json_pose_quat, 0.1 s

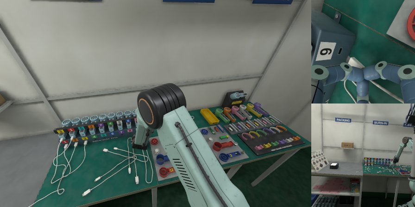R 575 16 33, 64 -18 -74, -69 28 -67, 0, tips 0 -6 132, 8 4 133, -8 4 133. Base. Camera 51 169 731, 71 -38 -59, -47 -88 0
{"arm": {"position": [0.575, 0.016, 0.033], "rotation": [0.227, -0.531, 0.768, -0.276], "gripper": 0.000, "thumb": [0.000, -0.006, 0.132], "index": [0.008, 0.004, 0.133], "middle": [-0.008, 0.004, 0.133]}, "base": [0.000, 0.000, 0.000]}

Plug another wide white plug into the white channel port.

{"arm": {"position": [0.577, 0.015, 0.032], "rotation": [0.228, -0.531, 0.768, -0.277], "thumb": [0.000, -0.003, 0.130], "index": [0.000, 0.000, 0.128], "middle": [-0.002, 0.001, 0.128]}}
